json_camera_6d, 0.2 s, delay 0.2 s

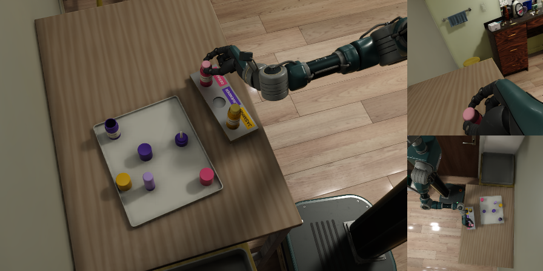R 15 -195 1202, -83 18 53, 10 -88 46, 9, tips 19 30 124, 23 65 125, 6 45 63, -10 43 56, -22 42 51. Camera 1896, 2 -46 -89
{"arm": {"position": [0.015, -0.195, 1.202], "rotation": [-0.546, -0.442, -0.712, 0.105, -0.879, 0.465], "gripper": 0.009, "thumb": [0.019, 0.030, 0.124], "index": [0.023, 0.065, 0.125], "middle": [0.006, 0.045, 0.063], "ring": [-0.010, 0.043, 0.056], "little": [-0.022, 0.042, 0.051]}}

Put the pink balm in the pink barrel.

{"arm": {"position": [0.016, -0.195, 1.204], "rotation": [-0.552, -0.440, -0.709, 0.105, -0.880, 0.464], "gripper": 0.000, "thumb": [0.020, 0.057, 0.114], "index": [0.020, 0.039, 0.115], "middle": [0.006, 0.045, 0.063], "ring": [-0.010, 0.043, 0.056], "little": [-0.022, 0.042, 0.051]}}
